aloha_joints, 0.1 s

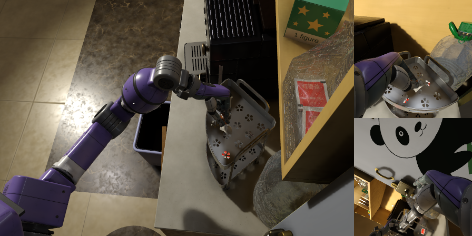R joints 74 52 -12 123 -92 42 -88, 485 -102 420, 0 100 10, 100 0 -1, 96, tips 15 -12 123, 21 106 124, 4 106 125, -13 107 122. L joints 79 65 0 85 70 -90 42, 543 472 295, 30 -50 -81, -85 -53 1, 0, tips 15 -37 125, 16 -53 126, 6 -45 63, -11 -44 56. Torso joints 399. Camera 522 64 1124, -13 44 -89, 99 11 -9
[1.376, 1.140, 0.005, 1.492, 1.220, -1.566, 0.734, 0.00, 0.015, -0.037, 0.125, 0.016, -0.053, 0.126, 0.006, -0.045, 0.063, -0.011, -0.044, 0.056, 1.285, 0.901, -0.210, 2.154, -1.598, 0.732, -1.538, 1.00, 0.015, -0.012, 0.123, 0.021, 0.106, 0.124, 0.004, 0.106, 0.125, -0.013, 0.107, 0.122, 0.399]

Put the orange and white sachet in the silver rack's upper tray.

[1.350, 1.110, -0.002, 1.416, 1.203, -1.505, 0.658, 0.00, 0.018, -0.063, 0.115, 0.021, -0.028, 0.115, 0.006, -0.045, 0.063, -0.011, -0.044, 0.056, 1.285, 0.900, -0.210, 2.153, -1.596, 0.732, -1.540, 1.00, 0.015, -0.012, 0.123, 0.021, 0.106, 0.124, 0.004, 0.106, 0.125, -0.013, 0.107, 0.122, 0.399]
